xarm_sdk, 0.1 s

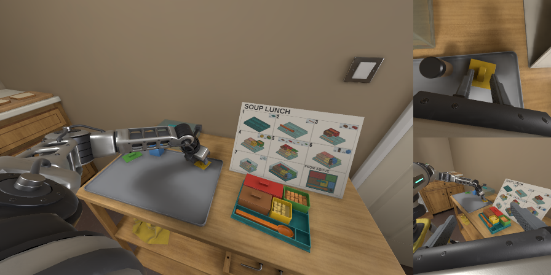R 302 -267 1147, 26 95 -15, 95 -23 21, 110. L 501 377 840, 46 2 -89, 5 -100 0, 34. Base. Head 37 34. Camera 111 53 1304, 66 50 -56, 60 -80 0
right.set_servo_cartesian([302.3, -267.3, 1146.9, 125.5, -75.0, 130.2])
right.set_gripper_position(850)
left.set_servo_cartesian([501.5, 376.9, 839.8, -179.9, -27.5, 2.6])
left.set_gripper_position(260)
base.move(0.0, 0.0, 0.0)
head.move(37.1, 34.1)

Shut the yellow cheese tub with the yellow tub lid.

right.set_servo_cartesian([302.5, -267.2, 1146.6, 125.5, -75.1, 130.3])
left.set_servo_cartesian([506.5, 377.4, 831.2, -179.8, -27.7, 2.5])
head.move(37.0, 34.1)
